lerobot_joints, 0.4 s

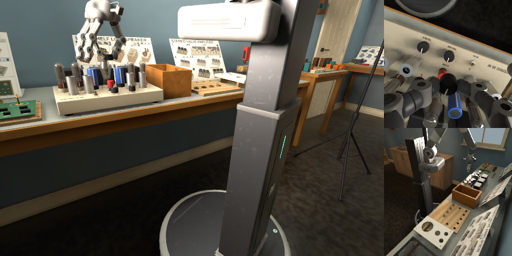R joints -8 26 24 121 -29 42 -58, 453 213 1027, 0 0 -100, -2 100 0, 21, tips 0 -23 175, 30 94 176, 0 21 177, -30 94 176. Torso joints 884. Base. Camera -289 625 1086, 57 -71 -41, -77 -64 4
{"j1.pos": -7.6, "j2.pos": 26.2, "j3.pos": 23.9, "j4.pos": 121.5, "j5.pos": -28.8, "j6.pos": 41.8, "j7.pos": -58.1, "grip.pos": 13, "thumb_x.pos": 0.0, "thumb_y.pos": -22.8, "thumb_z.pos": 175.1, "index_x.pos": 30.3, "index_y.pos": 94.2, "index_z.pos": 175.9, "middle_x.pos": 0.0, "middle_y.pos": 21.0, "middle_z.pos": 177.3, "ring_x.pos": -30.3, "ring_y.pos": 94.4, "ring_z.pos": 176.2, "t1.pos": 884.3, "forward.pos": 0.0, "left.pos": 0.0, "turn_left.pos": 0.0}

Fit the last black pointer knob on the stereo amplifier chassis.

{"j1.pos": -17.1, "j2.pos": 35.5, "j3.pos": 21.3, "j4.pos": 114.1, "j5.pos": -31.9, "j6.pos": 39.7, "j7.pos": -47.9, "grip.pos": 4, "thumb_x.pos": 0.0, "thumb_y.pos": 3.4, "thumb_z.pos": 163.1, "index_x.pos": 30.3, "index_y.pos": 94.3, "index_z.pos": 175.8, "middle_x.pos": 0.0, "middle_y.pos": -18.5, "middle_z.pos": 155.9, "ring_x.pos": -30.3, "ring_y.pos": 94.4, "ring_z.pos": 176.2, "t1.pos": 884.2, "forward.pos": 0.2, "left.pos": -0.1, "turn_left.pos": 0.0}
